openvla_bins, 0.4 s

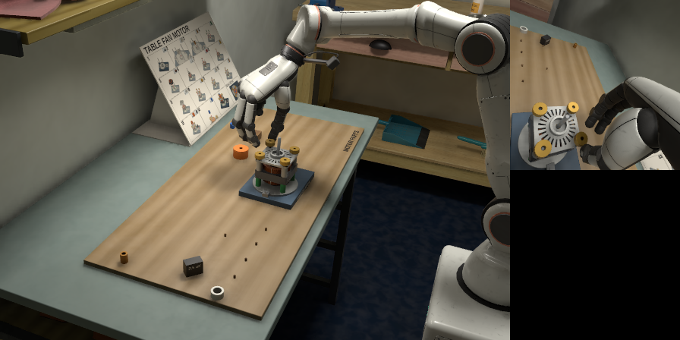R 20 -83 1406, -4 87 50, -89 19 -41, 29, tips 22 41 177, 34 91 178, 9 91 178, -14 57 94, -30 56 85. Base. Camera 766, 4 -86 -50

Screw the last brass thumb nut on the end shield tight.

145 125 134 129 128 128 51 128 129 128 128 128 128 128 128 128 128 128 128 128 128 128 128 128 128
